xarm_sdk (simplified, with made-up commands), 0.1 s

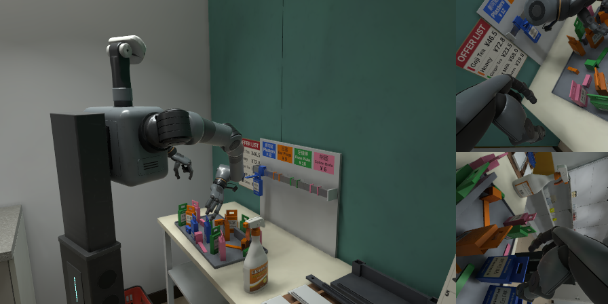R 416 -27 132, -49 29 -82, -62 -78 9, 43, tips 17 6 124, 27 86 125, 6 44 75, -13 40 66. L 542 278 231, 13 12 -98, -70 71 -1, 28, tips 17 -16 124, 26 -76 125, 6 -44 75, -13 -40 66. Base. Camera -526 -975 667, 74 65 -18, 66 -75 -2
right.set_servo_cartesian([416.0, -27.4, 131.8, 173.4, 34.3, -42.2])
right.set_gripper_position(381)
right.move_thumb(17.0, 5.6, 123.6)
right.move_index(27.1, 86.2, 125.0)
right.move_middle(5.6, 44.2, 74.5)
right.move_ring(-13.1, 40.1, 66.4)
left.set_servo_cartesian([541.9, 277.9, 231.2, -179.5, 10.0, -135.2])
left.set_gripper_position(248)
left.move_thumb(16.6, -15.6, 123.5)
left.move_index(26.2, -76.4, 124.8)
left.move_middle(5.6, -44.0, 74.7)
left.move_ring(-13.1, -40.1, 66.2)
base.move(0.0, 0.0, 0.0)

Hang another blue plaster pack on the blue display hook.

right.set_servo_cartesian([416.5, -26.3, 109.6, 173.5, 34.3, -42.2])
right.set_gripper_position(378)
right.move_thumb(17.1, 5.7, 123.6)
right.move_index(27.4, 86.3, 125.0)
right.move_middle(5.6, 44.2, 74.6)
right.move_ring(-13.3, 40.5, 66.0)
left.move_thumb(16.5, -15.7, 123.5)
left.move_index(26.6, -76.8, 124.8)
left.move_middle(5.6, -44.0, 74.8)
left.move_ring(-13.3, -40.1, 66.3)
